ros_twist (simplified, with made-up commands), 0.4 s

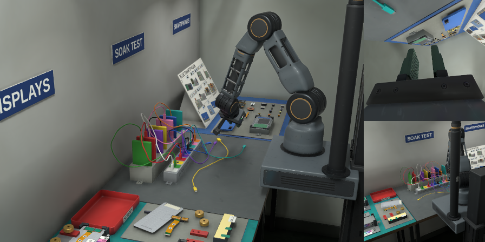R 356 -228 120, -5 -75 -65, 95 -23 19, 27. Base. Camera -23 1650 802, 30 -89 -34, -95 -31 0

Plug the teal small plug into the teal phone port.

twist: {linear: {x: -0.094, y: 0.003, z: -0.168}, angular: {x: -0.45, y: 0.45, z: 0.49}}
gripper: {position: 0.027}
cmd_vel: {linear: {x: 0.000, y: 0.000}, angular: {z: 0.000}}
